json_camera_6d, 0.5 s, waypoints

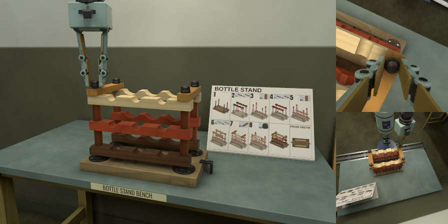R -249 -111 873, 0 97 22, -100 -1 1, 31. Base. Camera 412, 0 -97 -23
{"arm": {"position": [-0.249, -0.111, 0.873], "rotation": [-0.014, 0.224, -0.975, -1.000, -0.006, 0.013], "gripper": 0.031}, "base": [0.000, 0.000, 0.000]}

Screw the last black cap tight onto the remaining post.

{"arm": {"position": [-0.249, -0.112, 0.873], "rotation": [0.228, 0.219, -0.949, -0.974, 0.049, -0.223], "gripper": 0.046}, "base": [0.000, 0.000, 0.000]}
